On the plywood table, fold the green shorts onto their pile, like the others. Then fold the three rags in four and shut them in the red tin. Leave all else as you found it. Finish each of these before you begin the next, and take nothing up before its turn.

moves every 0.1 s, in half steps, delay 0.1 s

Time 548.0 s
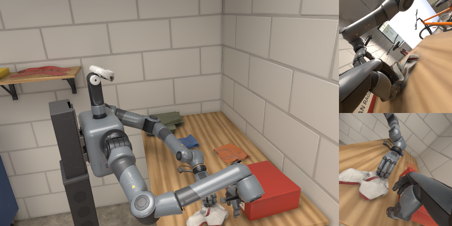C522 R550691457499600509495491599046t517516623i526578624m506577624r485578621e469658427 L528708487518593468490534593000t518455618i525441622m506439622r486437621e465653593

L495502495525512503500t500499501i500503500m500501500r500503500e513454458
L497504496518510502500t500503502i500501500m500501501r500504500
L500502498510506501500t499505502i500501500r500503500
Lt499506503i500500501r500503500
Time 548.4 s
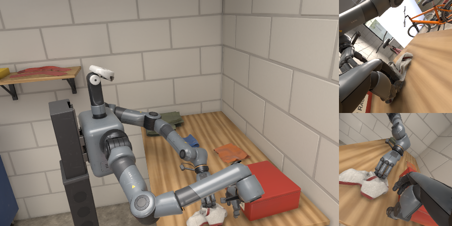C522 R550691457500600509495491599046t517516623i526578624m506577624r485578621e469658427 L527709487514597479497521598001t518458620i525441623m506440623r486441621e466647586

Lt499505502i500499501m500500501
Lt500504502i500498501
Lt500503501r500502500
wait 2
L501500504502500502500t500498500i500502500m500501500e502490498
